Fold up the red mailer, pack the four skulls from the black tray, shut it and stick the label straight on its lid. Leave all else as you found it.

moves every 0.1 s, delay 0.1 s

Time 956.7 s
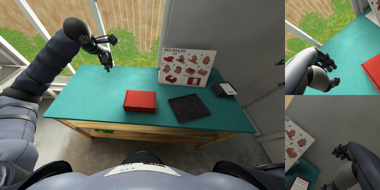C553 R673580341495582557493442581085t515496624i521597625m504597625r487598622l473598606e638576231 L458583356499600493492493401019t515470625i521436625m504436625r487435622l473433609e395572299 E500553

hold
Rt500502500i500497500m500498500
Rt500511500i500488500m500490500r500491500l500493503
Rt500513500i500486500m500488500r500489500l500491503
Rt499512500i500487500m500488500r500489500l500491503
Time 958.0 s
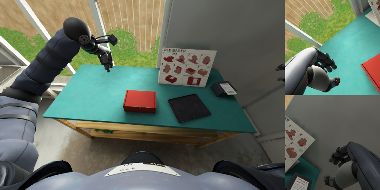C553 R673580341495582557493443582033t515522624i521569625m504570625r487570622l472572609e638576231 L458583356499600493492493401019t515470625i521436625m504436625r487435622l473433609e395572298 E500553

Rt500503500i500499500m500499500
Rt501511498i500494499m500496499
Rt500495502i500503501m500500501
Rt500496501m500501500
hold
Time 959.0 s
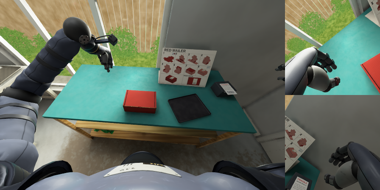C553 R673580341495582557493443582029t515525624i521569625m504569625r487570621l472571609e638576231 L458583356499600493492493401019t515470625i521436625m504436625r487435622l473433609e395572298 E500553

R500515500e500516500 L499515500e500516500
R500521500e500521500 L499521500e500521500
R500525500e499523500 L500525500e499523499
R500525500e499522499 L500525500e499523499
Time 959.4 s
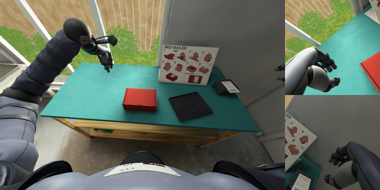C553 R673581341495582557493443582029t515525624i521569625m504569625r487570621l472571609e638575231 L458584356499600493492493401019t515470625i521436625m504436625r487435622l473433609e395571298 E500553

R500522500e500521500 L500523500e500522499
R499518500e500520500 L500519499e500519500
R499519500e500520500 L500519499e500519500
R500519500e500519500 L500519500e500520500
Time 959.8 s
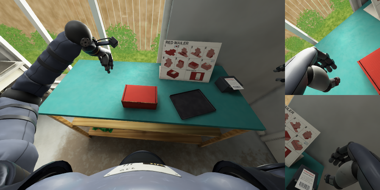C553 R673582341495582557493443582029t515525624i521569625m504569625r487570621l472571609e638576231 L458585356499600493492493401019t515470625i521436625m504436625r487435622l473433609e395572298 E500553

R500518500e500519500 L500518500e500519500
R500518500e500519500 L500518500e500519500
R500519500e500519500 L500519500e500519500
R500518500e500519500 L500518500e500519500
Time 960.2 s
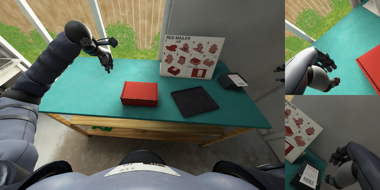C553 R673582341495582557493443582029t515525624i521569625m504569625r487570621l472571609e638576231 L458585356499600493492493401019t515470625i521436625m504436625r487435622l473433609e395572298 E500553

R500515500e501517500 L500515500e500517501
R500509500e501513500 L500510500e501513502
hold
hold
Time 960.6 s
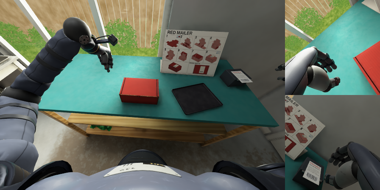C553 R673580341495582557493443582029t515525624i521569625m504569625r487570621l472571609e638576231 L458583356499600493492493401019t515470625i521436625m504436625r487435622l473433609e395572298 E500553

hold
hold
hold
R502525497511500501500
R504549496521500502500
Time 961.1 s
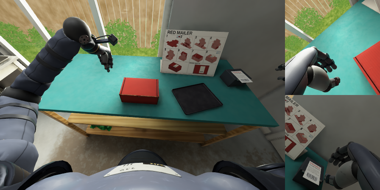C553 R673580341495582557493443582029t515525624i521569625m504569625r487570621l472571609e638576231 L458583356499600493492493401019t515470625i521436625m504436625r487435622l473433609e395572299 E500553

R505557500523500502500
R503552507521500502500
R499545514517500501500
R496536520513500501500
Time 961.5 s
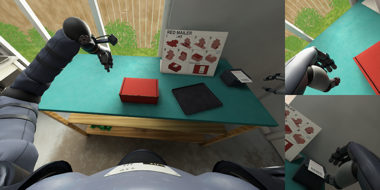C553 R675601342493560580495420559029t515525624i521569625m504569625r487570621l472571609e626601236 L458583356499600493492493401019t515470625i521436625m504436625r487435622l473433609e395572299 E500553

R496525524508500501500
R497516525504500500500
R498509523
R498504520t500501500r500498500l500499500
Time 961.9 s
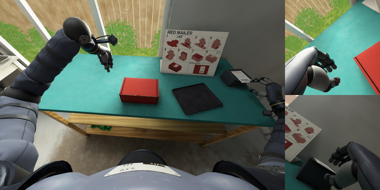C553 R674613352492547588496412547029t515525624i521569625m504569625r487570621l472571609e620607251 L458583356499600493492493401019t515470625i521436625m504436625r487435622l473433609e395572298 E500553

R499501515t500505499i500498500m500499500
R500500510t500503500i500497500m500497500l500497500
R500500505t500504500i500496500m500495500r500496500l500496500
Rt499500500i500499500m499500500
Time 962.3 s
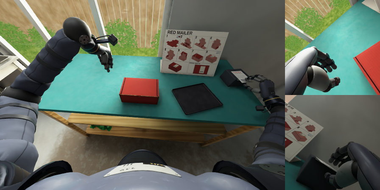C553 R673614360492548588496412547025t515528624i521567625m504568625r487568621l472570609e621604258 L458583356499600493492493401019t515470625i521436625m504436625r487435622l473433609e396572298 E500553

Rt500505499i500497499m500499500
R500500500501500500500t500501500i500499500r500496500l500496500
Rt501505499i500497499m500497499
Rt500502501i500497501m500495500
